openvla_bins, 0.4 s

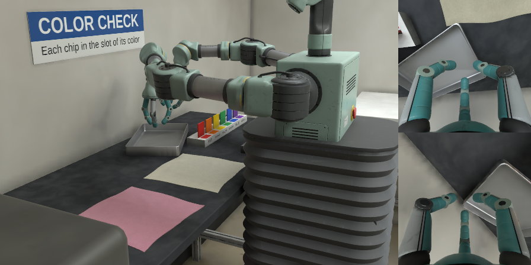R -128 -128 1834, -28 86 42, -10 41 -91, 37, tips 0 -27 146, 23 13 147, -23 14 146. L -155 -40 1537, 2 96 28, -8 28 -96, 38, tips 0 27 147, 23 -14 146, -23 -13 147. Base. Camera 522, -2 -96 -28

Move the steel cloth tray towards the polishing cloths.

128 128 128 128 128 128 67 128 128 128 128 128 128 128 128 128 128 128 128 128 128 128 67 128 128 128 128 128 128 128 128 128 132 146 128
